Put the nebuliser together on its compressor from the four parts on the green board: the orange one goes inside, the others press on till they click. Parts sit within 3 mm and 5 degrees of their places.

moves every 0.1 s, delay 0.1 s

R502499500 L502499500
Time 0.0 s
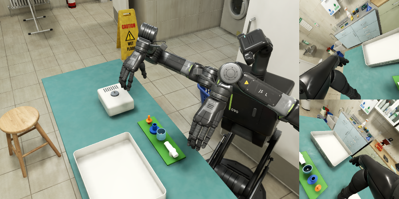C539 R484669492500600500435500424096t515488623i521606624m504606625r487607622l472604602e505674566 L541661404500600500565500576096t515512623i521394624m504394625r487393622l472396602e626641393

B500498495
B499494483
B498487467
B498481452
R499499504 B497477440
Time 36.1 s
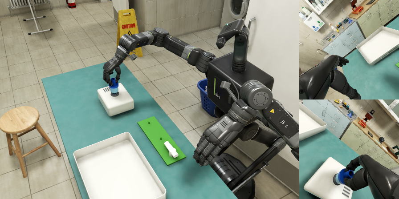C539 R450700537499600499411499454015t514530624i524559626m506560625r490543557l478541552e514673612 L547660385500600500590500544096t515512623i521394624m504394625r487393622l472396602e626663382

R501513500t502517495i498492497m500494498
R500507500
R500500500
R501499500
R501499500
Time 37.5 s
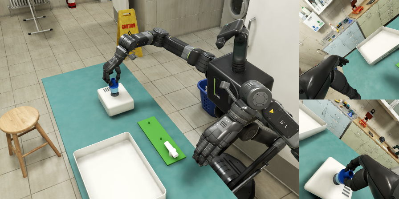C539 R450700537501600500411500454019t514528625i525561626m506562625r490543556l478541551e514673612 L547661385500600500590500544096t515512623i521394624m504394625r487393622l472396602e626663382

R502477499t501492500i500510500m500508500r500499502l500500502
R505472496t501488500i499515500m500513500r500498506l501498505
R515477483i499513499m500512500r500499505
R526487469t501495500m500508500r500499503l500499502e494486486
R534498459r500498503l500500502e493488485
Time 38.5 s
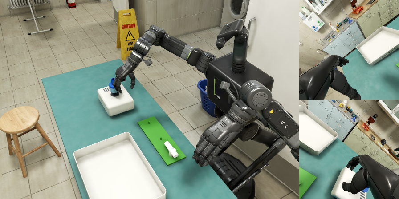C539 R471694511500600500411500454047t515516625i524578625m506578625r490540565l478539558e508664600 L547661385500600500590500544096t515512623i521394624m504394625r487393622l472396602e626663382

R535512458l501500501
R535512458e490489462
R535513458e492487459
R535513459e493490455
R535513459e494493453
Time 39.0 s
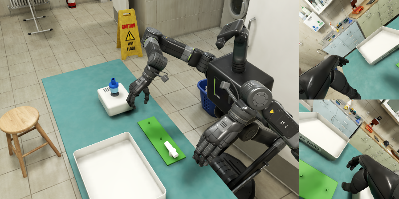C539 R488701489500600500411500454047t515516625i524578625m506578625r490540566l479539559e503659582 L547661385500600500590500544096t515512623i521394624m504394625r487393622l472396602e626663382

R536513458e496494451
R535512458
R535512459
R535513459
R534513459
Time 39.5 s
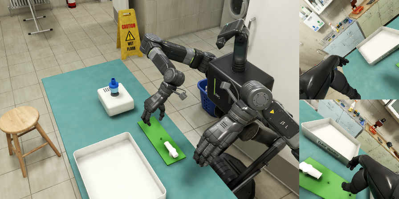C539 R505708467500600500411500454047t515516625i524578625m506578625r490540566l479539559e501656556 L547661385500600500590500544096t515512623i521394624m504394625r487393622l472396602e626663382

R534514460
R534516461
R528518467
R523519474
R514519485
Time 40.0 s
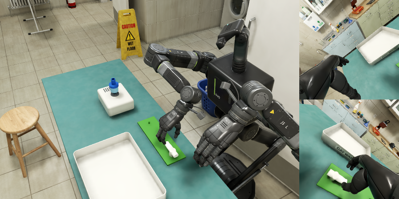C539 R521716447500600501411500454047t515516625i524578625m506578625r490540566l479539559e506658531 L547661385500600500590500544096t515512623i521394624m504394625r487393622l472396602e626663382

R508516493
R502511499
R501507501
R500504501
R501501501
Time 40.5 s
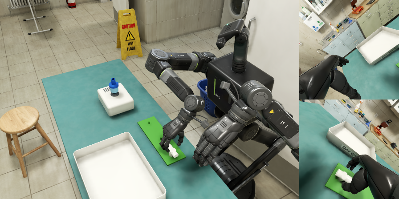C539 R523723444500600500411500454047t515516625i524578625m506578625r490540566l479539559e508661524 L547661385500600500590500544096t515512623i521394624m504394625r487393622l472396602e626663382

hold
hold
R500499501
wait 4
R500499502
hold
hold
hold
R500504502t500506500i500495500m500495500
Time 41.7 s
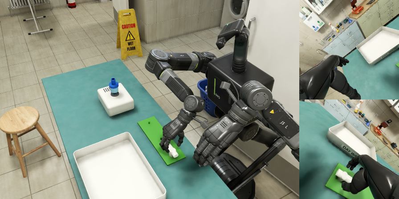C539 R523724444500600500411500454047t515516625i524578625m506578625r490540566l479539559e508662524 L547661385500600500590500544096t515512623i521394624m504394625r487393622l472396602e626663382

R501509502
R501513502m500495500
R501513501t500505500i500495500m500495500
R500510501t500505500m500495500
R500506501500501500500t500505500i500496500m500495500
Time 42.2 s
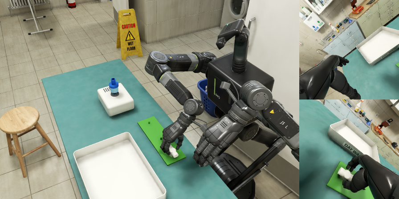C539 R523729444500600500411500454032t515524625i524570625m506570625r490540566l479539559e507665524 L547661385500600500590500544096t515512623i521394624m504394625r487393622l472396602e626663382

Rt500505500i500496500m500495500
Rt500505500i500496500m500495500
Rt499503500i500495500m500498500
Rt500503499i500499500m500499499
Rt500508497i499498499m500497498r500500499l500500499
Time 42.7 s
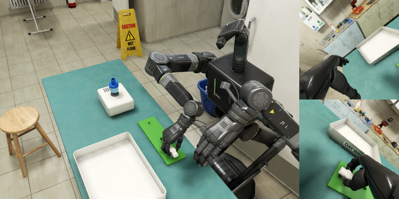C539 R523730444500600500411500455025t515527625i524567626m506566626r490540566l479539559e507665523 L547661385500600500590500544096t515512623i521394624m504394625r487393622l472396602e626663382

Rt501513497i499496499m500495498r500500497l500500497
Rm500494498
R501496502t501511497i500494498r500500497
R501491502r500500497l501501498
R499483503l501501498
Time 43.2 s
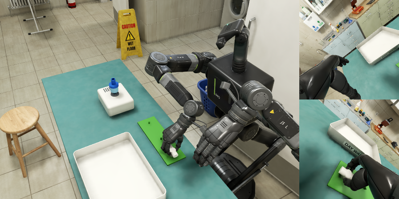C539 R524729444500600500411500455023t516528624i524567625m506566625r491540562l479540556e507665524 L547661385500600500590500544096t515512623i521394624m504394625r487393622l472396602e626663382

R496475506i499495499r500500497l501501498
R489471514r500500497l500500498
R480470526
R472472536r499501498l500500498
R469475540
